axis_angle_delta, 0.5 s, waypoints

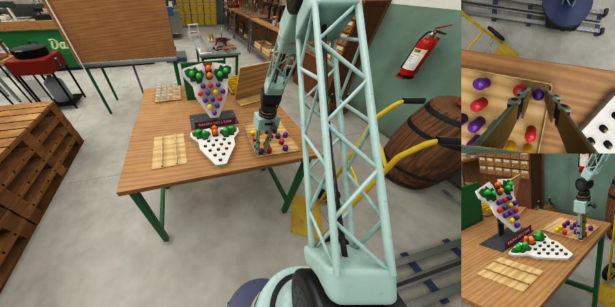R 778 -177 865, 0 0 -100, 0 100 0, 40. Camera 59 191 1591, 69 -17 -70, -23 -97 0

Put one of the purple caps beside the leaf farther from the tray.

position: 0.0 0.0 0.0; rotation: -0.23 -0.97 -0.04 0.1; gripper: 0.0
